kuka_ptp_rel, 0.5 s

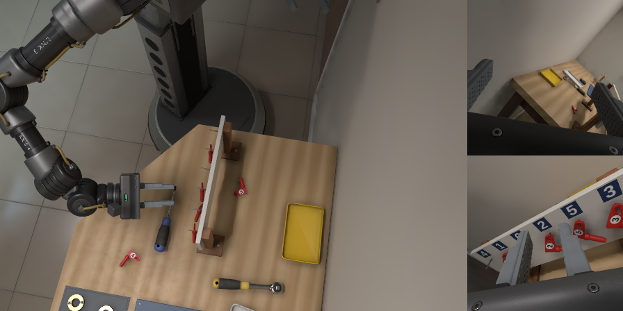R joints -50 57 26 96 -23 47 -119, 343 -504 220, 72 67 -20, 56 -72 -40, 31. L joints -44 18 2 129 -23 12 -146, 301 189 226, 83 -56 1, -52 -75 40, 110. Torso joints 885. Camera 651 -637 1325, -21 27 -94, 79 62 0

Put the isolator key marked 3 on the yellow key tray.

R: PTP_REL {A1 16.06, A2 0.99, A3 -12.70, A4 -15.97, A5 -0.57, A6 1.90, A7 2.73}
L: PTP_REL {A1 -0.19, A2 0.02, A3 0.06, A4 0.00, A5 0.02, A6 0.23, A7 -0.06}
